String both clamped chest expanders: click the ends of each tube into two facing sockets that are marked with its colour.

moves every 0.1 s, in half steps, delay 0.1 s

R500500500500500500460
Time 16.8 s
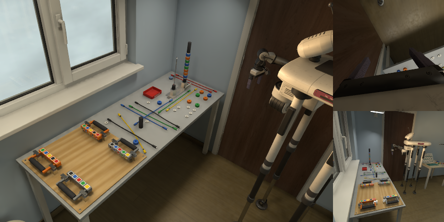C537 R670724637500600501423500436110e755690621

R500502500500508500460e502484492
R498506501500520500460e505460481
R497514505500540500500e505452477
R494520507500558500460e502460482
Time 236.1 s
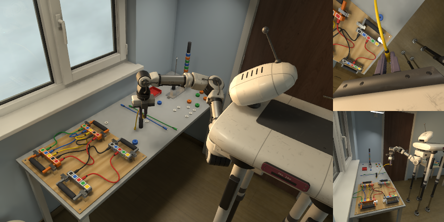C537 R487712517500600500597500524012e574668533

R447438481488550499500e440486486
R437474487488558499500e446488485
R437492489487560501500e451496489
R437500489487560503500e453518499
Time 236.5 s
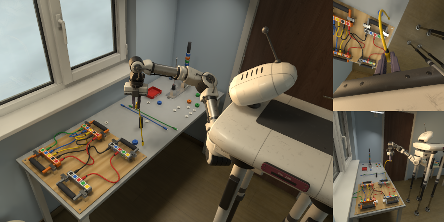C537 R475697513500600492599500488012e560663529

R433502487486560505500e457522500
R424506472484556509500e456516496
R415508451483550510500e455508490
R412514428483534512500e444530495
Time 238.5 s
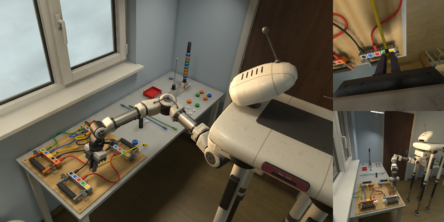C537 R431761460486597481580500440012e516691516

R506552499527500482500
R504526499514500491500
R502508499
hold
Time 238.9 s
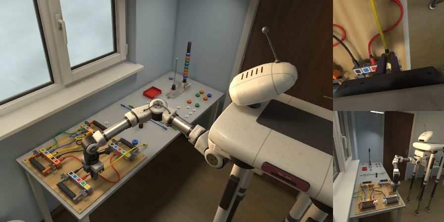C537 R432772459500600500580500440012e506692506

R500500500
hold
hold
hold
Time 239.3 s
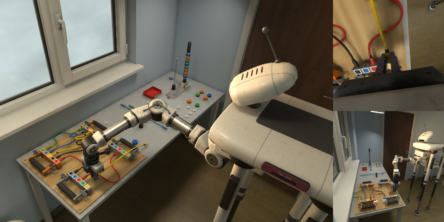C537 R432773459500600500580500440012e506692506

hold
hold
R500520500
R500540500
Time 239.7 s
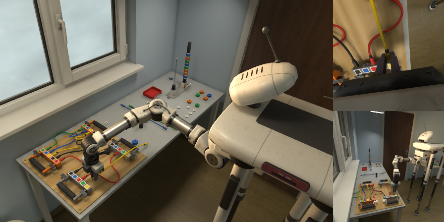C537 R432773459500600500580500440012e506693506

R495550495
R489540487
R488524483
R488508483
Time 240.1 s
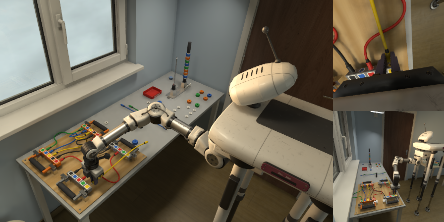C537 R431781458500600500580500440012e503697503

R487500478
R486500472498500501500
R483500465495500503500
R480502461492500506500
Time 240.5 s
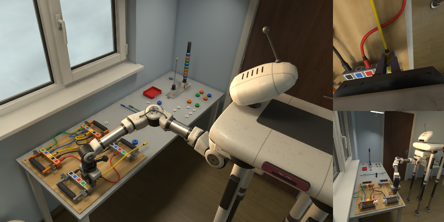C537 R429781456501600501579500439012e502698501

R480502462
R486500470
R490500479495498503500
R496502489
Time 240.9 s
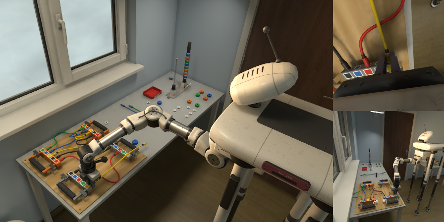C537 R428781455500600501579500439012e501698500

R500502498498498501500
R505502505
R505502505
hold
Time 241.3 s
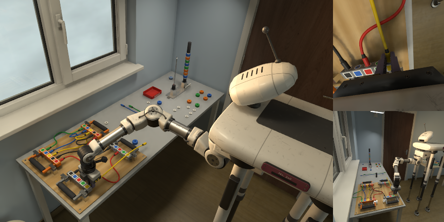C537 R428781455500600501580501440012e502698501

R503502503500500498500
hold
hold
R500500500500500500500 B500500500
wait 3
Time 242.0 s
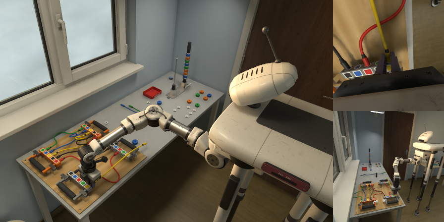C537 R428781455499600500580500440012e502698501

R501500502500500500510
R501500502500500500509
hold
R500500500
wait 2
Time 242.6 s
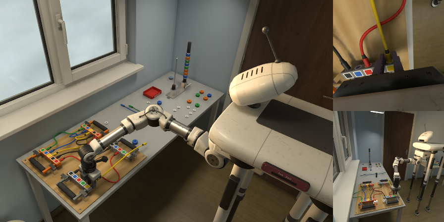C537 R429782455499600500580500440021e502698501

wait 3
R503476503500500498500
R508450510500500498513
R521422525500500500500
R537412546498498501500
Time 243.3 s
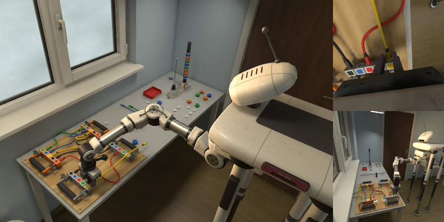C537 R429777455500600500580500440021e503695502

R560422569495496503500
R576446588493496504500
R586468598493496504500
R589480601493494503500
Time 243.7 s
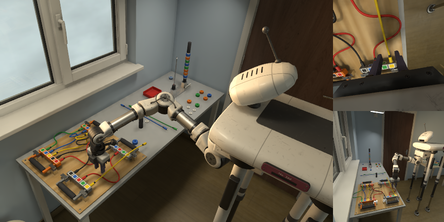C537 R440762468498600498581501441034e517685515

R591492603493494503500
R591500603493494503500e624506568
R591506603493494503500
R589510601493494503500
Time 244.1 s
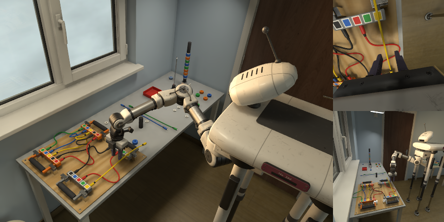C537 R458760488495600493583500445034e541682530

R589518601493494503500
R589522601493494504500
R588526599493494503500
R583526593493496503500
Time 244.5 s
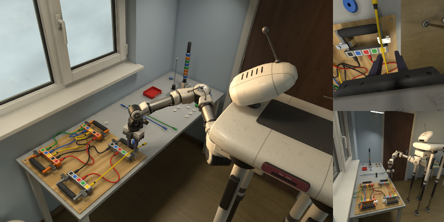C537 R478763511492599487586501449034e572687539

R567520575494496501500
R549514555496498501500
R525508526
R508504508
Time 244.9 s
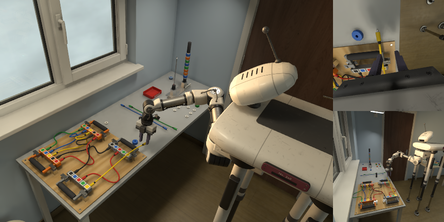C537 R490767525491598483587500451034e584690540

hold
hold
hold
hold
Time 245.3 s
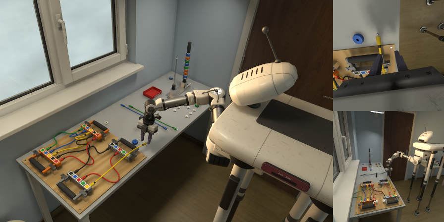C537 R491767525491598483587500451034e584690539

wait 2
R506500493500504500500
R514500485500512500500
R524500475500520500500e528494496
R530500470500526500500
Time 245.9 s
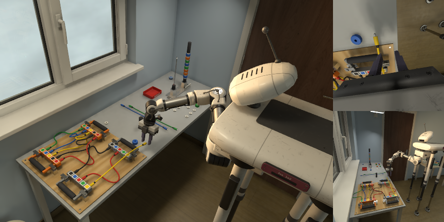C537 R493767522490598484583500444034e587689539

R527500471500524500500
R520500478500518500500
R511500488500510500500
hold
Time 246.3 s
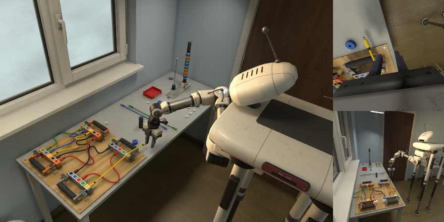C537 R497767518488598486575500434034e591687538

hold
hold
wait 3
R492506515500498500500
R484514531
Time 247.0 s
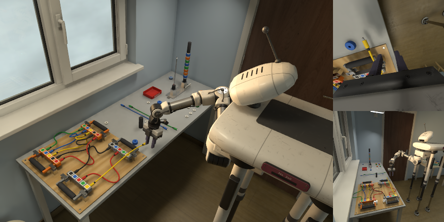C537 R498767518488598486575500434034e591687538

R475524554500496500500
R470532567500494500500
R469542565500494500500
R472548549500496500500
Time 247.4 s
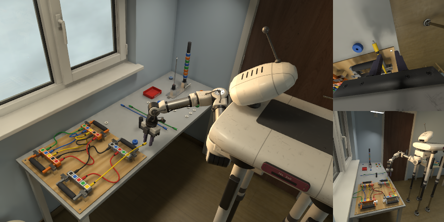C537 R493771527488598485577500436034e587691539

R482548525
R490540506
R499524498
hold
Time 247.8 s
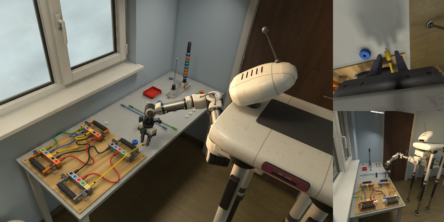C537 R489781533488598485578499437034e582698541

hold
hold
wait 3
R500500500500500500466
hold
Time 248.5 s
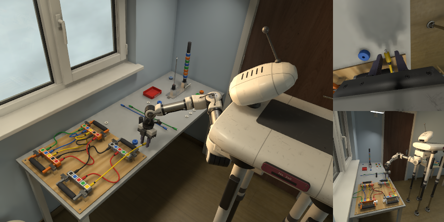C537 R489781533488598485578500437034e582698541

hold
hold
hold
hold
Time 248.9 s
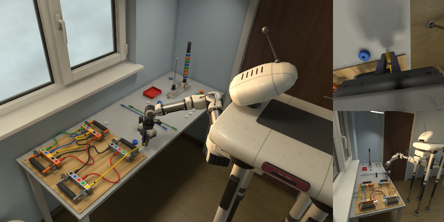C537 R489781533488598485578500437012e582698541

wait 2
R495488495507498496500
R490476489512498491500
R484458482520496484500
R479452475525496481500
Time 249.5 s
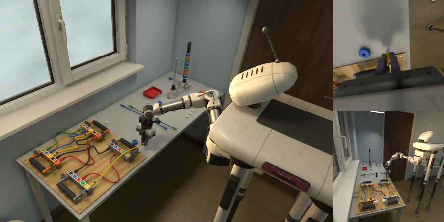C537 R488777532494600492579500438012e577692540

R462456452523496483500
R445470430515498489500
R433486417507500496500
R432496414502500499500e414504482
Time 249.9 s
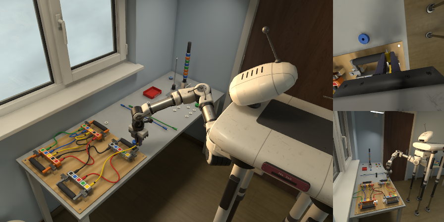C537 R478771519503600504580500440012e559684537

R432500412e416514480
R430502412
R433514417
R443530427
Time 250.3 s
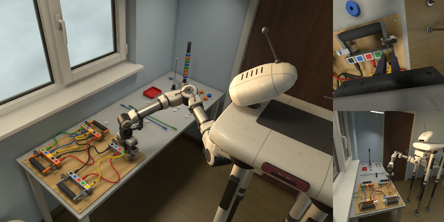C537 R466771504504600504580500439012e546686533

R465544455
R486548482
R498534500
hold
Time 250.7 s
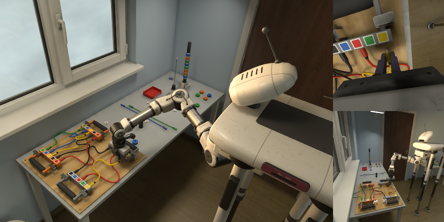C537 R460780496504600504580500440012e535691530

hold
hold
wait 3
R506504508
R512508517
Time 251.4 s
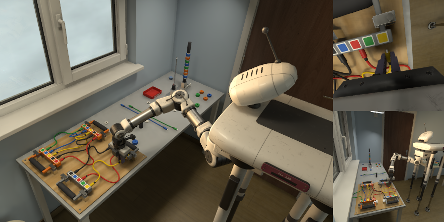C537 R460780497503600504580500440012e535691530

R513508522
R512504519
R511502521502500499500
R516500526505500497500
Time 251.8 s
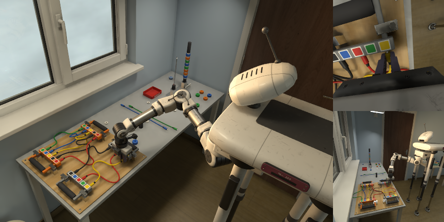C537 R462781500503600504580500440012e538692531

R521500534
R523502540507500496500
R523502540508502494500
R520502536
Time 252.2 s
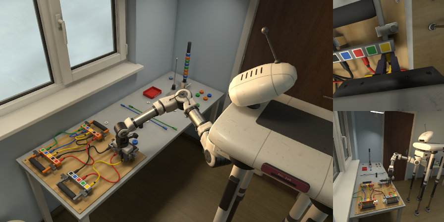C537 R463781501502600503581500441012e540691532

R511500521507502496500
R506500512505502495500
R501500502503502497500
R497498495502502499500
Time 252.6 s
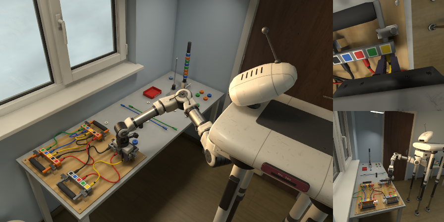C537 R463781501503600503580500440012e540692532

R497498495
hold
R499498498500500500500
hold
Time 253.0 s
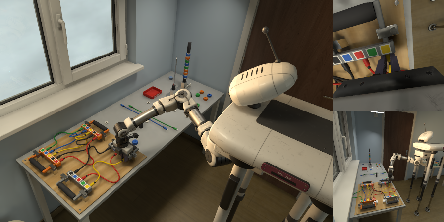C537 R463781501503600504580500439012e539691532

hold
R500500500500500500500 B500500500
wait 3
R499500498500500500510
R499500498500500500509
hold
R500500500
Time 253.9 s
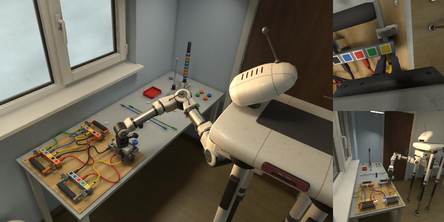C537 R463781501503600504580500439021e539691532

hold
hold
hold
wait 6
R497478495
